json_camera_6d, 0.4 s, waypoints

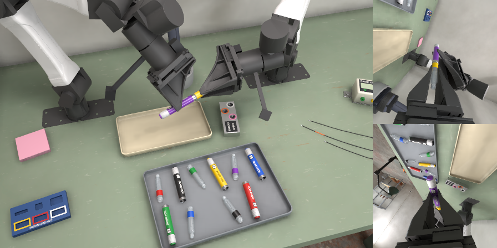R -25 -42 739, 59 66 47, -34 -32 88, 15. L 42 -71 751, -96 27 -3, -8 -40 -91, 14. Camera 714, -1 -62 -78
{"right": {"position": [-0.025, -0.042, 0.739], "rotation": [-0.735, 0.677, -0.032, -0.338, -0.325, 0.883], "gripper": 0.015}, "left": {"position": [0.042, -0.071, 0.751], "rotation": [0.260, 0.878, -0.402, -0.082, -0.395, -0.915], "gripper": 0.014}}

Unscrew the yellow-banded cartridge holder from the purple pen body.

{"right": {"position": [-0.025, -0.042, 0.737], "rotation": [-0.740, 0.672, -0.028, -0.327, -0.323, 0.888], "gripper": 0.005}, "left": {"position": [0.042, -0.070, 0.750], "rotation": [0.199, 0.941, 0.274, 0.262, 0.218, -0.940], "gripper": 0.004}}
